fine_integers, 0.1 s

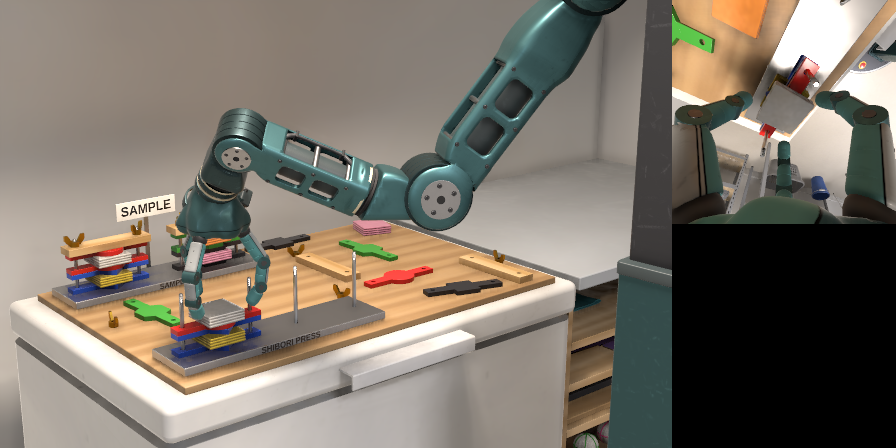R 410 361 99, 1 1 -100, -100 9 -1, 83, tips 0 -50 152, 43 25 152, -43 25 153. Base. Camera -768 1239 618, 70 -66 -27, -69 -73 -1
41027,36098,9850,-21083,23123,25,8315,0,-4989,15243,4320,2494,15237,-4317,2492,15261,0,0,0

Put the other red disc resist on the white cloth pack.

40976,36020,11139,-21103,23144,15,8320,0,-5009,15243,4347,2521,15239,-4345,2520,15263,0,0,2
